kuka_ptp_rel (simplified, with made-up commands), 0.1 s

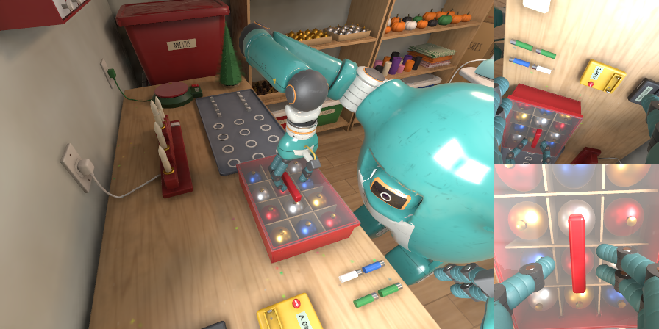R joints 131 63 -76 127 113 -87 93, 360 -86 109, 1 0 -100, 100 0 1, 41, tips 0 -31 146, 12 28 147, -12 27 147. L joints 39 132 12 117 -36 78 57, 370 252 221, 9 -24 -97, 95 33 1, 126, tips 0 75 145, 12 -74 147, -12 -74 147. Torso joints 382. Base. Camera 570 253 534, -20 -70 -69, -95 30 -4

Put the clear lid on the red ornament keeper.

R: PTP_REL {A1 1.51, A2 0.65, A3 1.42, A4 -0.77, A5 2.42, A6 -1.68, A7 -0.41}
R: GRIP(40.5)
L: PTP_REL {A1 0.08, A2 -0.02, A3 -0.02, A4 0.04, A5 0.00, A6 0.02, A7 0.05}
